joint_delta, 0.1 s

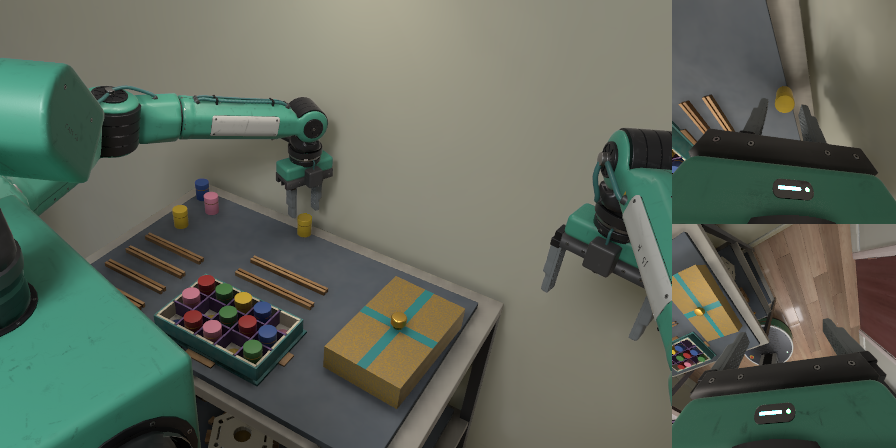R joints 102 46 -86 86 -82 103 -139, 646 -302 315, 0 0 -100, 0 -100 0, 110. L joints 87 35 -99 57 93 -80 -80, 763 347 84, 1 0 -100, 98 -20 1, 46. Torso joints 615. Base. Camera -39 -472 858, 61 55 -58, 70 -72 5

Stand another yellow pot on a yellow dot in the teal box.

L483494502490494513497500 B500500500
